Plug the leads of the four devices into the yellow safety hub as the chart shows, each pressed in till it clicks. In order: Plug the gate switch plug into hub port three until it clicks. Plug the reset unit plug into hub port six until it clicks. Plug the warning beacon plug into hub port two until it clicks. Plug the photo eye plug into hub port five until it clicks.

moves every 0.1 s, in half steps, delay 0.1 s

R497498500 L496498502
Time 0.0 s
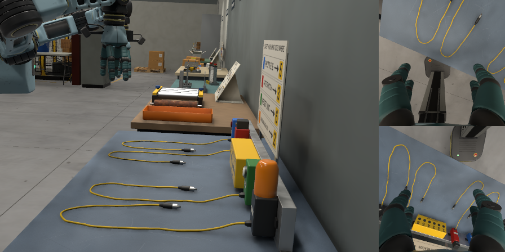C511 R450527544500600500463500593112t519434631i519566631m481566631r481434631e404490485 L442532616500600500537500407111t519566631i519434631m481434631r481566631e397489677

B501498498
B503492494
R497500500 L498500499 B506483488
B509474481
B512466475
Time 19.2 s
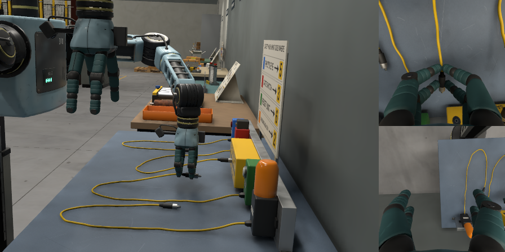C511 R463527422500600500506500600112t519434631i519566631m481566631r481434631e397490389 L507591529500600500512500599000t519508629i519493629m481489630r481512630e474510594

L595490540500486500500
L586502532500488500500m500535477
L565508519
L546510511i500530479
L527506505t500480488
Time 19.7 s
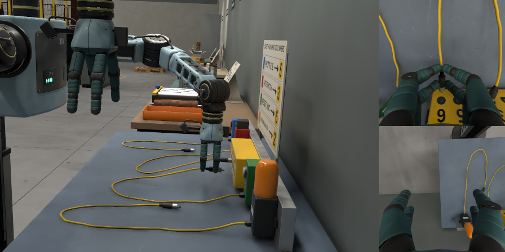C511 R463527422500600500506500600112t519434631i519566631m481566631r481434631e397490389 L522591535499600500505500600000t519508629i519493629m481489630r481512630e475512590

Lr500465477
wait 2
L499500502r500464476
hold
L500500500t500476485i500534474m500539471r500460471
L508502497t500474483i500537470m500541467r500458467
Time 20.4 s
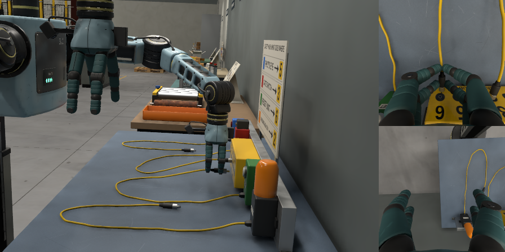C511 R463527422500600500506500600112t519434631i519566631m481566631r481434631e397490389 L524592535500600500504500600000t519507629i519493629m481489630r481512630e475512589

L517502493i500537469m500542466r500457466
L521502494i500537469
L522500496
L523500498
L523498501
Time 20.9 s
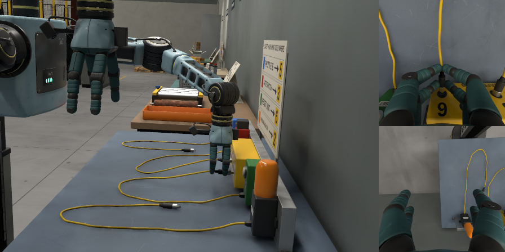C511 R463527422500600500506500600112t519434631i519566631m481566631r481434631e397490389 L528592534500600500504500600000t519507629i519493629m481489630r481512630e476514585

L523500501
L524500500
hold
hold
L504500501
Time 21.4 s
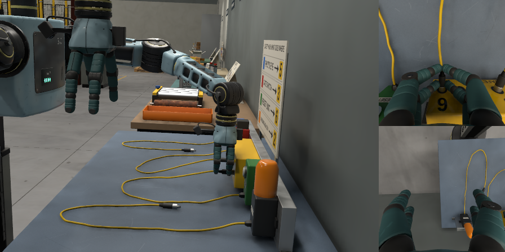C511 R463527422500600500506500600112t519434631i519566631m481566631r481434631e397490389 L530592534499600500504500600000t519507629i519493629m481490630r481512631e476515582

L499500502
L495500503
L493500502
L492500501
L493500502
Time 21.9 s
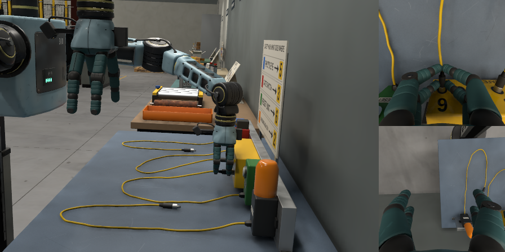C511 R463527422500600500506500600112t519434631i519566631m481566631r481434631e397490389 L530592534500600500504500600000t519507629i519493629m481490630r481512631e476514584

hold
hold
L496500502i500537470m500541467r500458466
L499500502t500483490i500527481m500532479r500467478
Lt500501498i500505496m500509494r500490494
Lt500514502i500486502m500490500r500509500
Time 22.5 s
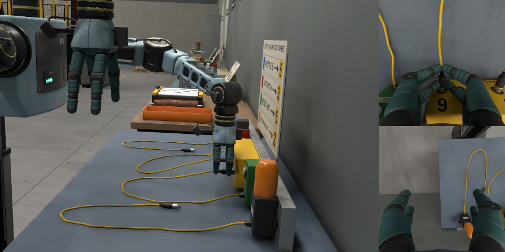C511 R463527422500600500506500600112t519434631i519566631m481566631r481434631e397490389 L530592534500600500504500600000t519508629i519492629m481489630r481513631e476514584

L499500502t500516502i500483502m500487501r500511500
L499496502t500515503i500482503m500486502r500512501
L497486503t500506501i500491501m500492501r500507501
L493472502t500501500i500498500m500498500r500502500
L486452498t500499500
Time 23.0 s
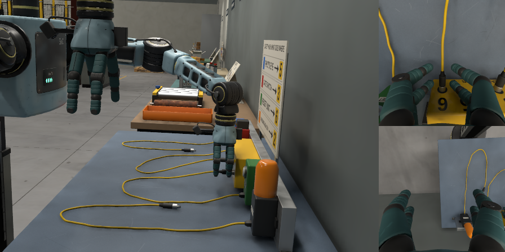C511 R463527422500600500506500600112t519434631i519566631m481566631r481434631e397490389 L530591534500600500504500600032t519524631i519476631m481476631r481524631e476514584

L474438488t500499500i500501500r500499500
L451440465500502500500
L429454441
L412476421500504500500
L406490410500506500500
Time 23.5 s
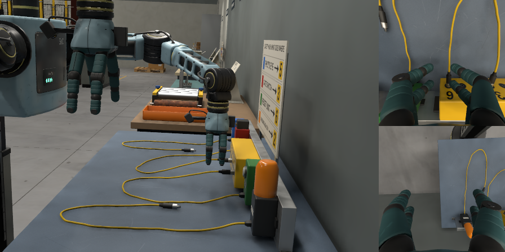C511 R463527422500600500506500600112t519434631i519566631m481566631r481434631e397490389 L521581526501600500505500600030t519523631i519477631m481477631r481523631e476508586

L401502407
L401506404499506502500
L401508404499506502500e507498440
L401510404499506502500e505496433
L403522408499506502500e503506429
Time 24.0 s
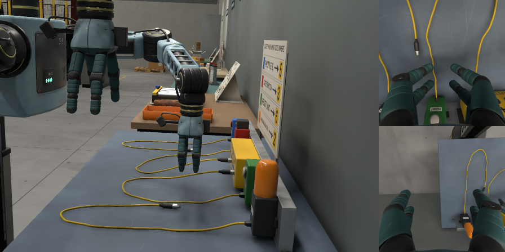C511 R463527422500600500506500600112t519434631i519566631m481566631r481434631e397490389 L504582509501600500509500600030t519523631i519477631m481477631r481523631e477507579

L410538414499506502500
L432558438
L456568459500504500500
L476566482500504500500
L488554492
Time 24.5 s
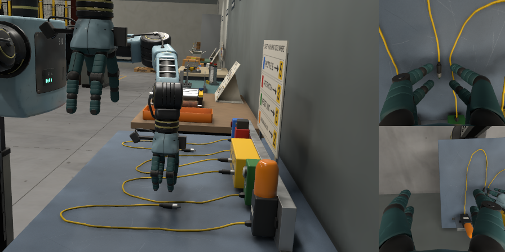C511 R463527422500600500506500600112t519434631i519566631m481566631r481434631e397490389 L490592495500600501512499599030t519523631i519477631m481477631r481523631e477511566

L494534500
hold
L499506502
hold
hold
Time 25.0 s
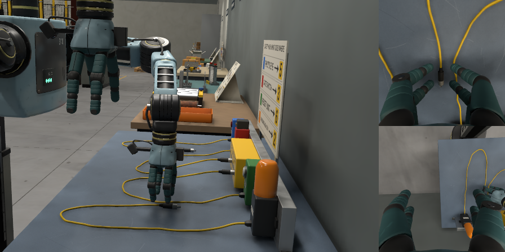C511 R463527422500600500506500600112t519434631i519566631m481566631r481434631e397490389 L489597494500600500513500599030t519523631i519477631m481477631r481523631e477514565

hold
L502516501t500495500i500505500m500505500r500496500
L503530500498498499500
L503538500t500497499i500504499m500504499r500496499
L502534501t500488495i500518493m500518493r500481493
L500522500t500495499i500507498m500507498r500493498
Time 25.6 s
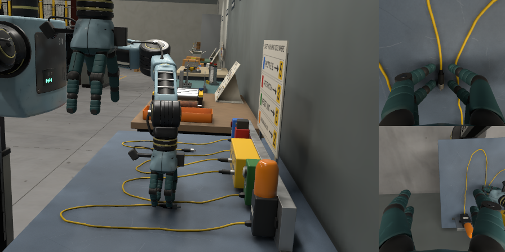C511 R463527422500600500506500600112t519434631i519566631m481566631r481434631e397490389 L490602494500600500512500599016t519517630i519484630m481484630r481516630e476517563

L499512502t500490497i500514495m500514495r500486495
L499506502500500500500t500506503i500491504m500492504r500508504
Lm500491504r500509504
Li500488504m500489504r500510504
Lt500505501i500494501r500508502
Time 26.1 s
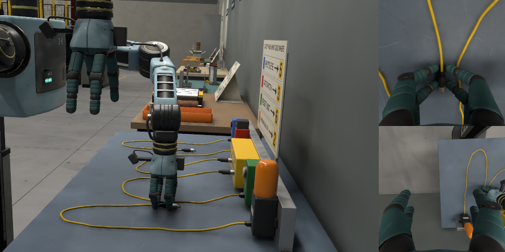C511 R463527422500600500506500600112t519434631i519566631m481566631r481434631e397490389 L490603494500600500512500599015t519516630i519484630m481484631r481516631e476517563

Lt500497501i500503501m500501502r500499502
Li500504500m500504500r500496500
Lm500505500r500495500
Lt500495500i500505500m500507499r500493499
hold
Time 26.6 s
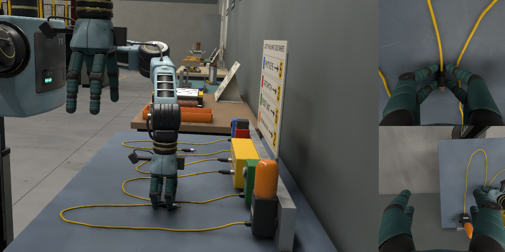C511 R463527422500600500506500600112t519434631i519566631m481566631r481434631e397490389 L490603494500600500512500599010t519513631i519487631m481486631r481514631e476517563

Lt500488495i500517493m500517492r500483492
Lt500479488i500530480m500532480r500468480
Lt500476485i500534475m500538474r500462474
Lt500481489i500527483m500530482r500470482
Lt500481490r500470482
L497502503i500527482m500531481r500469481
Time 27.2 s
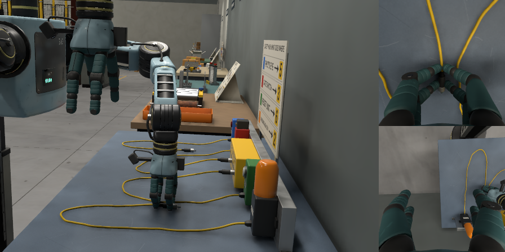C511 R463527422500600500506500600112t519434631i519566631m481566631r481434631e397490389 L490603494501600500512500599000t519509630i519492629m481488630r481511630e476517563

L497494503t500480489i500528482m500532481r500468481
L497482503
L497460503
L499436504t500481489m500531481r500469481
L499412510t500481490i500527483m500531482
L506400524500498500500i500526484m500530482r500470482
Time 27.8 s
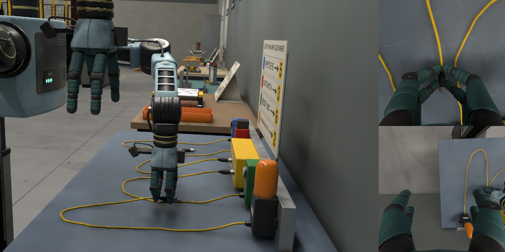C511 R463527422500600500506500600112t519434631i519566631m481566631r481434631e397490389 L490595494500600500512500599000t519509630i519492629m481489630r481512631e477513565

L518412555t500482490
L532436591502496501500m500529483r500470483
L543462622t500482491i500525485r500471483
L549482640500496503500
L552492645500496500500
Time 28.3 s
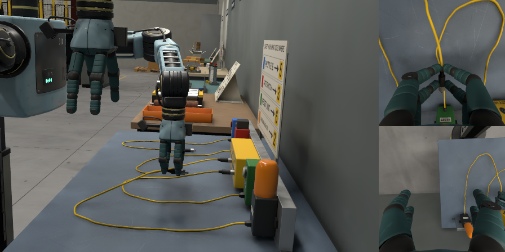C511 R463527422500600500506500600112t519434631i519566631m481566631r481434631e397490389 L496583510500600500510500599000t519509630i519492630m481489630r481512631e476506582

L550498647500496500500t500483491m500528484
L550500647502496501500i500524485r500472484e468492602
L550500647502496501500i500524486m500527485
L550500647502496501500r500473485
L550500647500496500500t500484492i500523486
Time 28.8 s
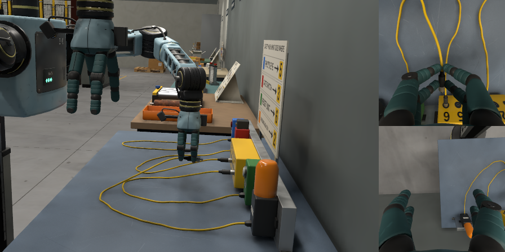C511 R463527422500600500506500600112t519434631i519566631m481566631r481434631e397490389 L507583538500600499508501600000t519509630i519492630m481488631r481512631e470505602

L550500647501496498500
L550500647501496498500
L553506644503496500500
L555514635502496501500i500523487
L557530605
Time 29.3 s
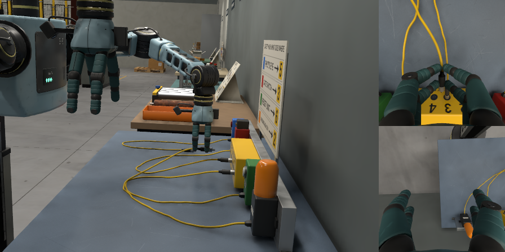C511 R463527423500600500506500600112t519434631i519566631m481566631r481434631e397490389 L517584566500600499505501600000t519509630i519492630m481488631r481512631e462506615

L553542570
L544544535m500526486
L532540515
hold
hold
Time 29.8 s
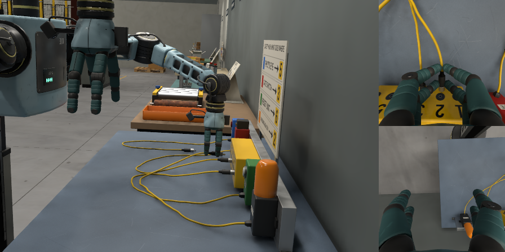C511 R463527422500600500506500600112t519434631i519566631m481566631r481434631e397490389 L526591575499600500504500600000t519509630i519492630m481488631r481512631e464511613

L500504500r500474486
hold
Li500522487
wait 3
L498498499
hold
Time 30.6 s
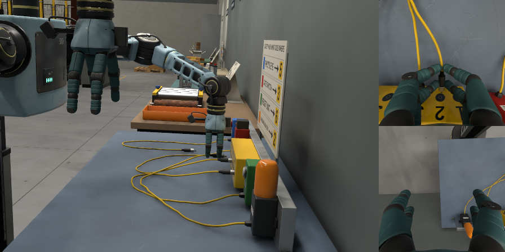C511 R463527422500600500506500600112t519434631i519566631m481566631r481434631e397490389 L526592575500600500504500600000t519509630i519492630m481488631r481512631e464511612

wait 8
L507500498
L517500496t500477486i500532477m500536475r500464475
L522500496t500472482i500538469m500542467r500458467
L524500497t500472481i500538468m500542466r500457466
L523500498i500538468m500542466
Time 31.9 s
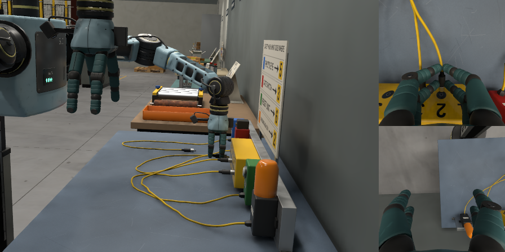C511 R463527422500600500506500600112t519434631i519566631m481566631r481434631e397490389 L529592574499600500505500600000t519508630i519493629m481489630r481511631e466512610

L524498500
L524498500500500497500
L524500500
hold
hold
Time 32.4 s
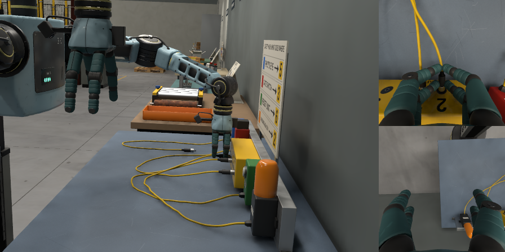C511 R462527422500600500506500600112t519434631i519566631m481566631r481434631e397490389 L532592574499600500505500600000t519508630i519493629m481489630r481511631e468513606

L504500501
L499500502
L493500502e495488509
L492500501
hold
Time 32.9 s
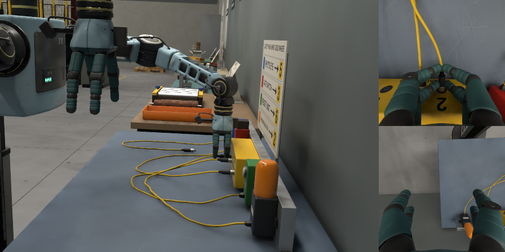C511 R463527422500600500506500600112t519434631i519566631m481566631r481434631e397490389 L532592574500600500505500600000t519508630i519493629m481489630r481511631e467512607

L493498502
L493498502
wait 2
L497500500i500537469
L499500502t500482488i500528480m500532478r500467478
Lt500500498i500505496m500509494r500490494
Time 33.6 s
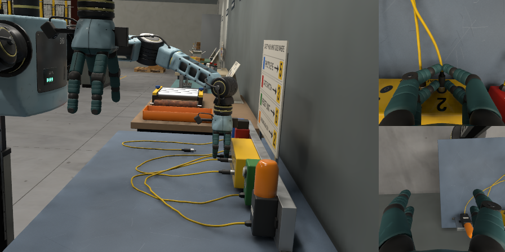C511 R463527422500600500506500600112t519434631i519566631m481566631r481434631e397490389 L532592574501600500504500600000t519508630i519493629m481489630r481511631e467511608

L499500502t500513501i500486501m500490500r500509500
Lt500515502i500483503m500488501r500512501
L499496502t500515502i500482502m500487501r500513501
L497484500t500506501i500491501m500493501r500508501
L493470502t500501500i500498500m500498500r500502500
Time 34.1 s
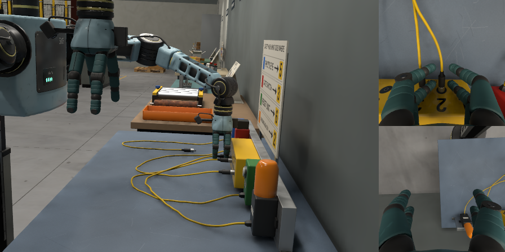C511 R463527422500600500506500600112t519434631i519566631m481566631r481434631e397490389 L532592574500600500505500600030t519524631i519477631m481477631r481523631e467511608

L485448511
L473436525t500499500
L457440556
L441458589
L430480614499502502500
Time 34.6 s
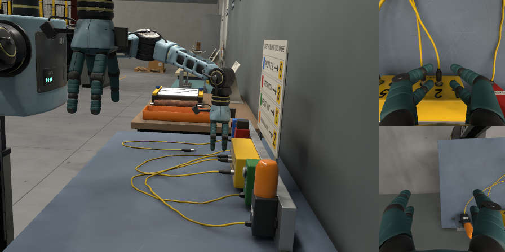C511 R463527422500600500506500600112t519434631i519566631m481566631r481434631e397490389 L528582579501600500505500600030t519523631i519477631m481476631r481523631e461506616

L426496629500504503500
L423504635
L423508635500504503500
L422510636
L422512633500504500500
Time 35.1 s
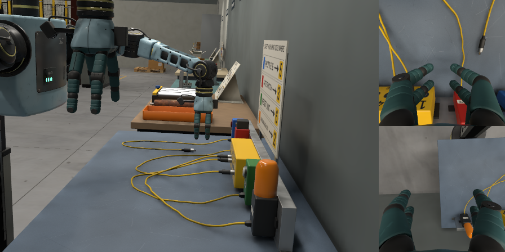C511 R463527423500600500506500600112t519434631i519566631m481566631r481434631e397490389 L514581603501600500507500600030t519523631i519477631m481476631r481523631e442508632

L423522632502504501500
L428534623502504501500
L443554596
L462570565
L480570533500502500500
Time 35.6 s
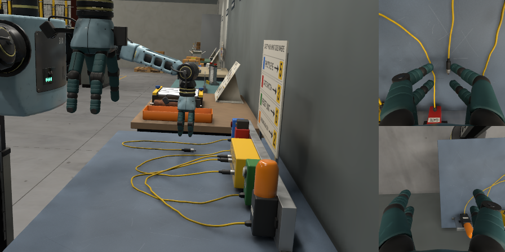C511 R463527423500600500506500600112t519434631i519566631m481566631r481434631e397490389 L502586625500600500509500600030t519523631i519477631m481477631r481523631e429511638

L490558515
L496536505
L496518502
hold
hold
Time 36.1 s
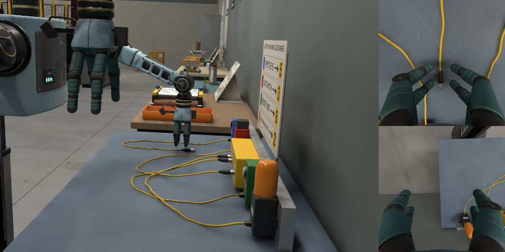C511 R463527423500600500506500600112t519434631i519566631m481566631r481434631e397490389 L499597630500600499510501600030t519523631i519477631m481477631r481523631e429512638

hold
L508504497500498500500t500495500i500505500m500504500r500495500
L517510493500494500500
L518520492t500499500i500501500m500502500r500499500
L512530495502492501500t500493498i500510497m500510497r500490497
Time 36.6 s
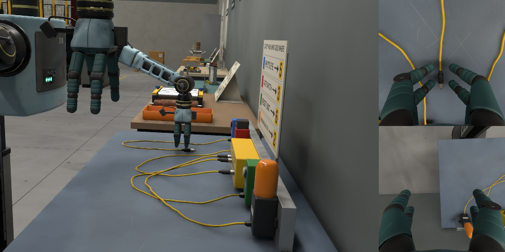C511 R463527423500600500506500600112t519434631i519566631m481566631r481434631e397490389 L501598629500600499508501600022t519519631i519481631m481479631r481520631e432513637

L505532497t500499500i500501500m500502500r500499500
L501526498501496498500
L498516499
hold
Lt500501500
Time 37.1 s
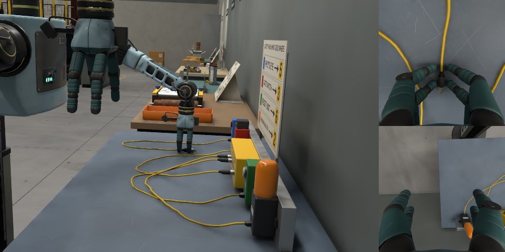C511 R463527423500600500506500600112t519434631i519566631m481566631r481434631e397490389 L502603628500600500505500600019t519518631i519482631m481482631r481518631e434513636

Lt500501500
hold
Lt500501501i500499501
Lt500496501i500504501m500504501r500496501
Lr500496500
Lt500495500i500505500m500505500r500495500
Lt500494500i500506500m500506500r500494500
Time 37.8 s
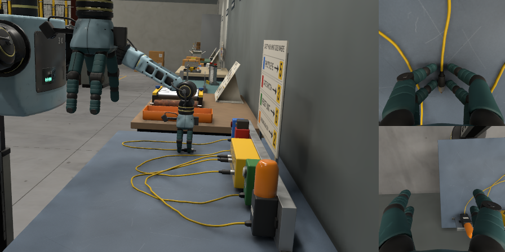C511 R463527422500600500506500600112t519434631i519566631m481566631r481434631e397490389 L502603628500600500505500600015t519516632i519485631m481485631r481515631e434513636

L499506502t500498499i500502499m500502499r500498499
Lt500488494i500519491m500519491r500482491
Lt500479487i500532479m500534478r500467479
Lt500476485i500535474m500539472r500462473
Lt500475484i500536472m500541469r500460470
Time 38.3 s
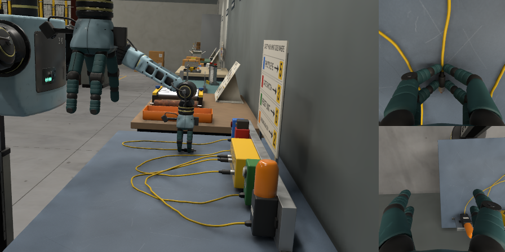C511 R463527422500600500506500600112t519434631i519566631m481566631r481434631e397490389 L502603628501600500505500600000t519509629i519493629m481489630r481512630e434513636

L497494500t500475483i500536470m500541467r500459468
L497482500t500474483i500536470m500541467
L499460502r500459467
L498436499
L499412492
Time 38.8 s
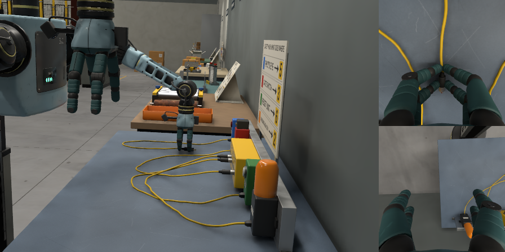C511 R463527423500600500506500600112t519434631i519566631m481566631r481434631e397490389 L502600628501600500505500600000t519508628i519494628m481489630r481512630e432513636

L501400480
Re499498502 L509412444e503480500
L516436408e526480491
L522462376e551482481
L525480361e567484471
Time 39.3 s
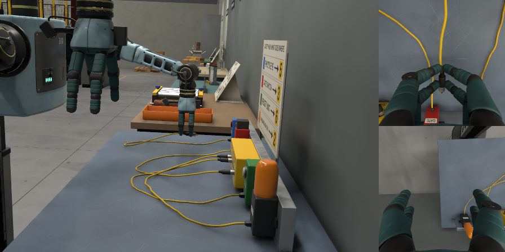C511 R463527423500600500506500600112t519434631i519566631m481566631r481434631e397490389 L504584620501600500505500600000t519508628i519494628m481489630r481512630e433509636

L526492353e577484463
L525496352e579486457
L525498352e584486448
L525498352
L526498351
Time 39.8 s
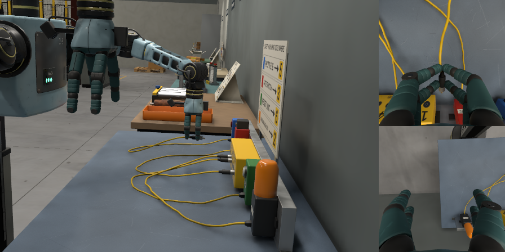C511 R463527423500600500506500600112t519434631i519566631m481566631r481434631e397490389 L510583592500600501505499600000t519508628i519494628m481489630r481512630e448506628

L526500351497498500500
L526498351
L526500353
L529504356e576498397
L532512361e570504391
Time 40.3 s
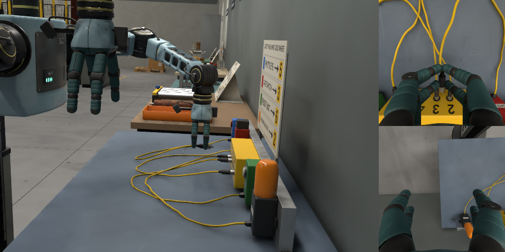C511 R463527422500600500506500600112t519434631i519566631m481566631r481434631e397490389 L516583563500600500504500600000t519508628i519494628m481489630r481512630e464506612

L539528391e557516401
L541542425
L537546460
L529540485
L517526499500500497500
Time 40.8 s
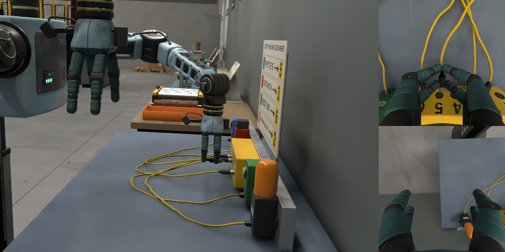C511 R463527422500600500506500600112t519434631i519566631m481566631r481434631e397490389 L523589545499600500504500600000t519508628i519494628m481489630r481512630e473510596

hold
hold
hold
hold
hold
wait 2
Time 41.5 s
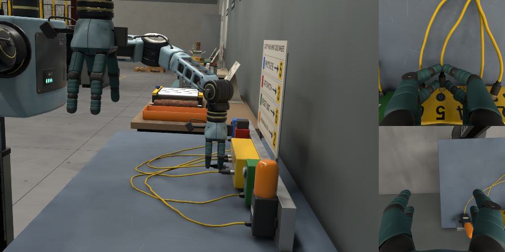C511 R463527422500600500506500600112t519434631i519566631m481566631r481434631e397490389 L525592545500600500504500600000t519508628i519494628m481489630r481512630e473511596

L500500503
hold
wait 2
L505498497
L514500493
L519500493
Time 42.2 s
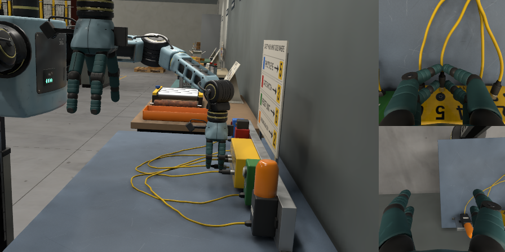C511 R463527422500600500506500600112t519434631i519566631m481566631r481434631e397490389 L526592544500600500504500600000t519508628i519494628m481489630r481512630e473511595

L522500496
L523498498
L523498498
L521498500
L523498498
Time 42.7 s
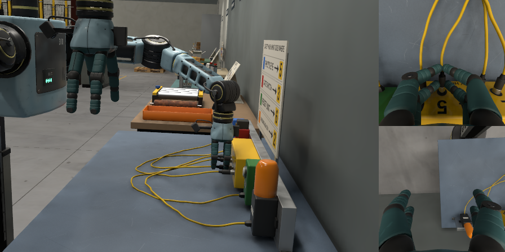C511 R463527422500600500506500600112t519434631i519566631m481566631r481434631e397490389 L529592544500600500504500600000t519508628i519494628m481489630r481512630e474512591

L521500500
hold
L506500500
L497498500
L493498502
